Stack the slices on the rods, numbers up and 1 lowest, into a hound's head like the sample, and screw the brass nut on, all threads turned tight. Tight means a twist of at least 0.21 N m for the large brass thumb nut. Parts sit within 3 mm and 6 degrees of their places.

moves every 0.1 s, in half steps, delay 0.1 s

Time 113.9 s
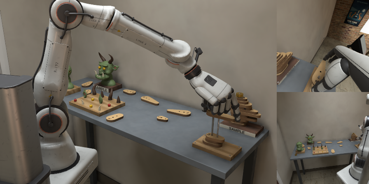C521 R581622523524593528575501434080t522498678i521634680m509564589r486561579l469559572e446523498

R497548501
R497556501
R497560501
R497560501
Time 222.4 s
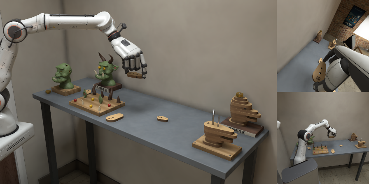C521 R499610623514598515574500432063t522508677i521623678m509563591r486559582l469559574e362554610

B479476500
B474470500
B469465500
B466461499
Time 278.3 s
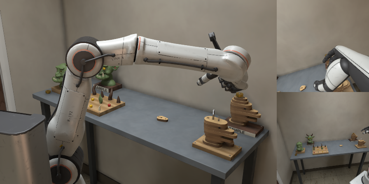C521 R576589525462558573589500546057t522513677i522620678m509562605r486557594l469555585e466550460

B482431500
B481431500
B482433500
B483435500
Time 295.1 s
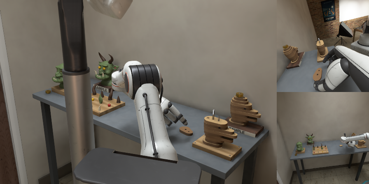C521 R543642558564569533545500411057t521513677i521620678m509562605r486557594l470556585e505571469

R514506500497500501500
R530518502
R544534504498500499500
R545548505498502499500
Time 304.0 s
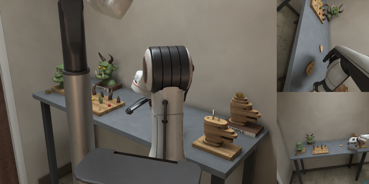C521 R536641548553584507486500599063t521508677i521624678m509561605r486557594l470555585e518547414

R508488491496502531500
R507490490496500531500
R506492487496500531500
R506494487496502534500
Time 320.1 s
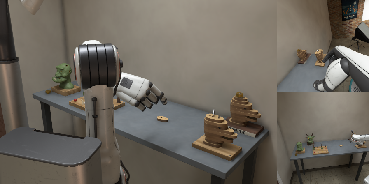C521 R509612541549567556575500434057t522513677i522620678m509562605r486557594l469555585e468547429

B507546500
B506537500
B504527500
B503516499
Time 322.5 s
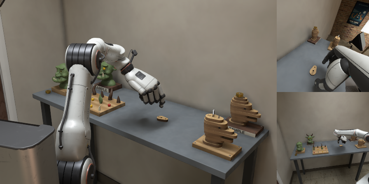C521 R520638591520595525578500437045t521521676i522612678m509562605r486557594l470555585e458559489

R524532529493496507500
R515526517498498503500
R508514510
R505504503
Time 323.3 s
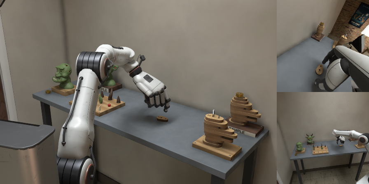C521 R525645597515597519579500438045t521521676i522612678m509562605r486557594l470555585e464569501

R519514484497500498500
R525528478498498496500
R524536480
R517536485
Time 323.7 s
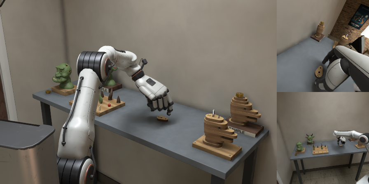C521 R529651594516597518579498439045t521521676i522612678m509562605r486557594l470555585e465568501

R511528491
R503520495
R501514496
R499510497
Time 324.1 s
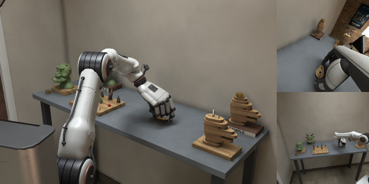C521 R531656593516597518579498439045t521521676i522612678m509562605r486557594l470555585e465568501

R501506498
hold
hold
Rt500505501i499496500
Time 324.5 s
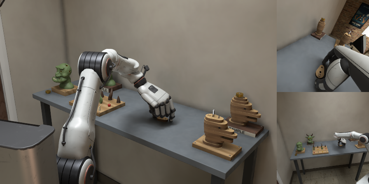C521 R531657593516597519579498439045t521521676i522612678m509562605r486557594l470555585e466568501

R499502497t500511500i499491500
Rt500513500i500488500
Rt500512500i500488500
Rt500500499i500499500
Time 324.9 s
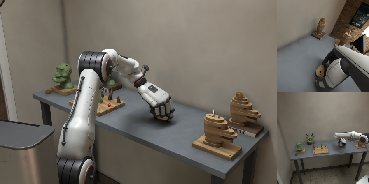C521 R531657593516597519579499439034t521527677i521603678m509562605r486557594l470555585e466568501

R502502497t500503499i501497499m500500498r500500498l500500499
Rt500506499i501494499m500499495r500500496l501500496
Rr500500496l501501496
R499498497t500508499m500500495r500500496l501501496
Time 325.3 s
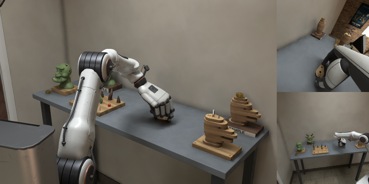C521 R531657593516597518579498439034t521526676i522602678m509561602r486557591l470556582e466569501

R499486497i500494499m500500495r500500496l501501496
R501472498500500500500t501508499m500500496r500500496
R501454496m500500496r500501496l500501497
R502446490505500496500
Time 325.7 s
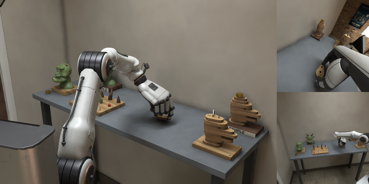C521 R531652592516597518579498439033t522527676i521603678m509561595r486557585l470557577e465567500

R505442475518500488500m500501497r499501497l500501497
R507448459529500479500
R508458450535500473500t500508499m500502498r499502498
R508472447537502472500
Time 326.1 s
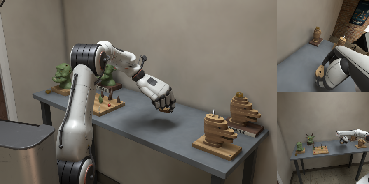C521 R533640586529588536579499439034t522528676i521603678m509563592r486559582l470558574e461556484

R510482446535502473500
R512486448534502475500
R513484443534502475500
R517480434531502476500
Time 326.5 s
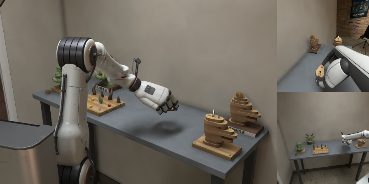C521 R536636577543571555579500439034t521528676i521603678m509564592r486559582l470558574e457551471

R526472416520504485500
R538462400509506494500
R542454393
R542454390500506500500
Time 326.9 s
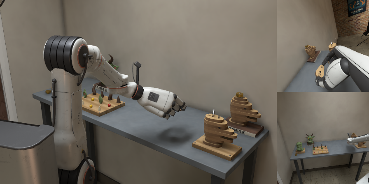C521 R544627556551559563578500437034t521528676i521603678m509564592r486559582l469558574e452547448

R541454392497506501500
R541456399493506503500
R532464425487506508500
R526470448480506515500
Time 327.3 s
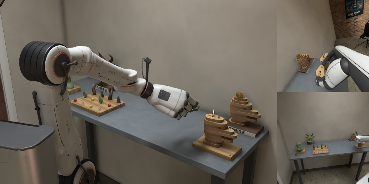C521 R552619535551563559576500435034t521528676i521603678m509564592r486559582l469558574e444548432

R522476464475504522500
R520478470474502523500
R520476470471502524500
R522476469469502524500
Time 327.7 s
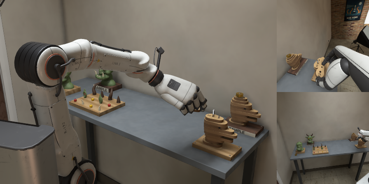C521 R556615526539580545575500434034t521528676i521603678m509564592r486559582l469558574e443547435

R524476465466502528500
R528476463468502529500
R531478463473502525500
R532480464476500520500
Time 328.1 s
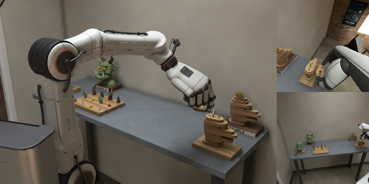C521 R561610517521595524575500433034t521528676i521603678m509564592r486559582l469558574e450546444

R530488477485500511500
R526496491
R514500497
R506498499
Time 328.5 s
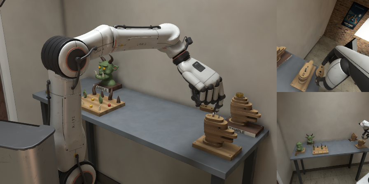C521 R566609514516597518575500433034t521528676i521603678m509564592r486559582l469558574e454547448

hold
hold
R513502516
R527502535500502500500
R537508548
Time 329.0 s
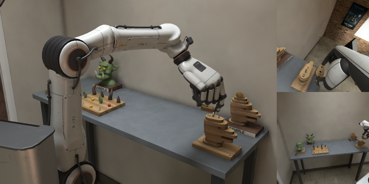C521 R568609516516597518574500433034t521528676i521603678m509564592r486559582l469558574e458547452

R539512549
R530514538
R519514525
R508512510
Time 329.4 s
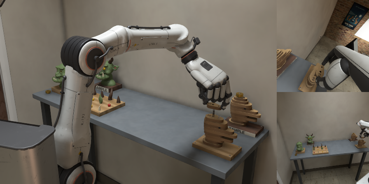C521 R576612526516597517574500433034t521528676i521603678m509564592r486559582l469558574e466549460

R502508504
R500506500
R498506499
R498506499
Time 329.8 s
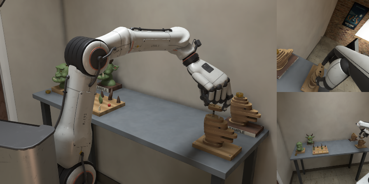C521 R577614527516597518574500433034t521528676i521603678m509564592r486559582l469558574e466549460

R498504499
hold
hold
hold
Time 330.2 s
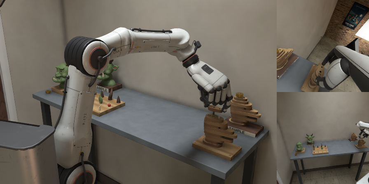C521 R577615527516597518574500433034t521528676i521603678m509564592r486559582l469558574e466549460

R498502499
hold
R498502499
hold
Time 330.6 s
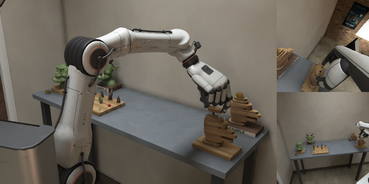C521 R576616527516597518574500433034t521528676i521603678m509564592r486559582l469558574e466549460

hold
hold
R498506499
R501514498
R501522498
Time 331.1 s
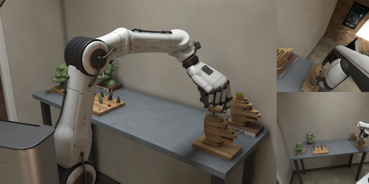C521 R576617527516597518574500433034t521528676i521603678m509564592r486559582l469558574e466549460

R498522499
R498518499
R500512500
hold
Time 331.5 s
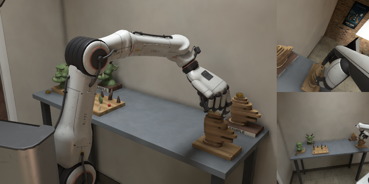C521 R577622527516597518574500433034t521528676i521603678m509564592r486559582l469558574e466549461

hold
hold
R498498499t500503500i501496500
Rt499500500i500499500
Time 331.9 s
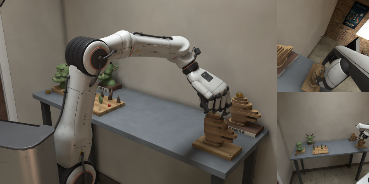C521 R577622527516597518574500433034t521528676i521603678m509564592r486559582l469558574e466549460

Rt500499500i500501500
R497496498t500499500i500502500
R491490489t500498500i500502500
R480484479t500497500i500503500m500500501r500500501l500500501
